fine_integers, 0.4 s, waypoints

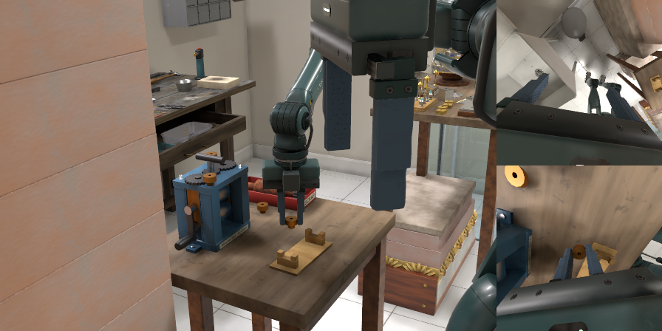R 383 -292 45, 1 0 -100, -99 16 -1, 24. L 455 382 415, 0 0 -100, 0 -100 0, 110. Base. Camera 577 769 561, -10 -93 -35, -99 12 -4
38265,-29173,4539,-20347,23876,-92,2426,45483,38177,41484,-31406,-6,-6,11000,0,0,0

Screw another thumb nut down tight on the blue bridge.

43241,-29800,14775,-25254,18625,-31,0,45473,38204,41423,-31410,-11,-8,11000,-3,2,0
